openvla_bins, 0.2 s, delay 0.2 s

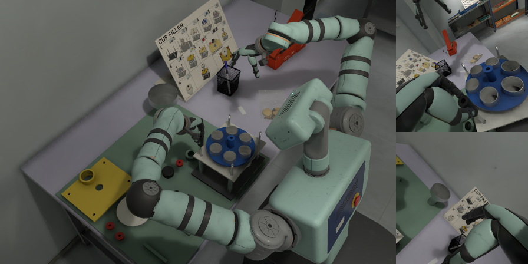R 162 -216 1328, 1 63 78, -78 -47 40, 81, tips 13 -10 103, 18 89 104, 3 90 105. L 8 22 1297, 25 69 68, -40 71 -58, 6, tips 13 -26 104, 13 -53 105, 6 -37 53. Base. Camera 1993, -1 -63 -78

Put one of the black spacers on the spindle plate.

128 128 128 128 128 128 255 128 128 128 128 128 128 128 128 128 127 130 130 128 128 128 0 128 128 128 128 128 128 128 128 128 128 128 128
